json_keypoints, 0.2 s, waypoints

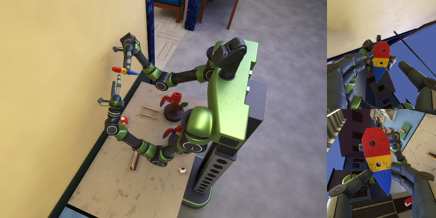R 523 -15 641, -33 88 -34, 37 -21 -90, 35, tips 0 -27 145, 12 26 146, -12 26 146. L 539 71 633, 32 -88 34, -45 18 88, 67, tips 0 43 145, 12 -41 146, -12 -42 146. Base. Camera 92 640 1366, 18 -55 -82, -94 -35 2
{"right": {"points": [562.6, -120.8, 681.7, 513.2, -9.0, 666.5, 533.8, -20.4, 616.4], "thumb": [0.0, -26.5, 144.9], "index": [11.5, 26.1, 146.4], "middle": [-11.5, 25.8, 146.5]}, "left": {"points": [500.3, 176.9, 591.6, 519.2, 78.6, 670.9, 558.1, 63.1, 594.1], "thumb": [0.0, 43.1, 145.2], "index": [11.5, -41.4, 146.5], "middle": [-11.5, -41.5, 146.5]}, "base": [0.0, 0.0, 0.000]}

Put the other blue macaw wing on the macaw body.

{"right": {"points": [562.1, -121.1, 681.2, 515.5, -11.2, 657.9, 530.6, -19.9, 621.5], "thumb": [0.0, -16.9, 142.5], "index": [11.5, 17.3, 144.5], "middle": [-11.5, 17.2, 144.6]}, "left": {"points": [500.1, 177.3, 591.6, 518.9, 79.0, 671.1, 558.1, 63.4, 594.0], "thumb": [0.0, 43.4, 145.2], "index": [11.5, -41.5, 146.5], "middle": [-11.5, -41.8, 146.5]}, "base": [0.1, 0.1, 0.000]}
